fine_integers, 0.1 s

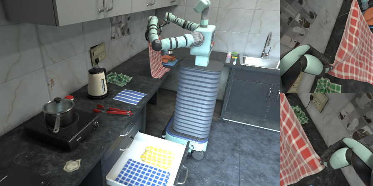R 471 -152 1190, -7 0 -100, 93 37 -6, 0, tips 13 36 103, 18 46 105, 4 45 104. L 470 137 1190, -7 0 -100, -80 59 5, 0, tips 14 -39 103, 17 -45 105, 4 -46 105. Base. Camera -237 1925 1597, 36 -82 -45, -91 -41 2
47119,-15177,118997,-17267,-25601,609,0,1307,3615,10323,1819,4609,10503,401,4479,10361,47023,13682,118998,13905,-27450,-416,0,1423,-3870,10305,1702,-4515,10540,383,-4604,10472,0,0,0

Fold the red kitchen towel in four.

49484,-15097,117038,-17344,-25715,468,0,1655,6192,8880,1675,2735,9575,425,3833,10069,49401,13662,116942,14006,-27652,-245,19,1699,-6332,8899,1632,-2521,9530,417,-3706,9979,4,-2,0
